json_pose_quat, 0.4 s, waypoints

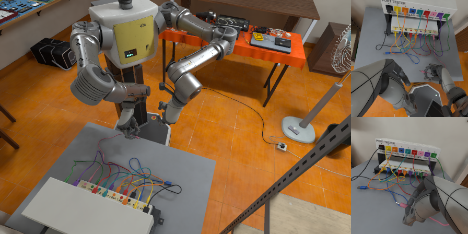R 445 -228 104, 42 13 -90, 37 -93 4, 0, tips 18 42 122, 19 60 123, 7 48 67, -11 47 60. L 510 -121 276, -79 3 -61, -53 47 71, 11, tips 17 -32 122, 18 -70 124, 7 -47 80, -11 -43 72. Base. Camera 998 -435 923, -50 42 -76, 60 80 4
{"right": {"position": [0.445, -0.228, 0.104], "rotation": [0.026, -0.956, -0.187, -0.226], "gripper": 0.000, "thumb": [0.018, 0.042, 0.122], "index": [0.019, 0.060, 0.123], "middle": [0.007, 0.048, 0.067], "ring": [-0.011, 0.047, 0.060]}, "left": {"position": [0.510, -0.121, 0.276], "rotation": [0.368, 0.458, -0.773, -0.239], "gripper": 0.011, "thumb": [0.017, -0.032, 0.122], "index": [0.018, -0.070, 0.124], "middle": [0.007, -0.047, 0.080], "ring": [-0.011, -0.043, 0.072]}, "base": [0.000, 0.000, 0.000]}

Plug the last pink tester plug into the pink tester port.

{"right": {"position": [0.410, -0.254, 0.105], "rotation": [-0.003, -0.964, -0.136, -0.228], "thumb": [0.019, 0.056, 0.116], "index": [0.021, 0.047, 0.116], "middle": [0.007, 0.048, 0.068]}, "left": {"position": [0.499, -0.187, 0.167], "rotation": [0.518, 0.530, -0.586, -0.329], "thumb": [0.017, -0.031, 0.123], "middle": [0.007, -0.047, 0.081]}}
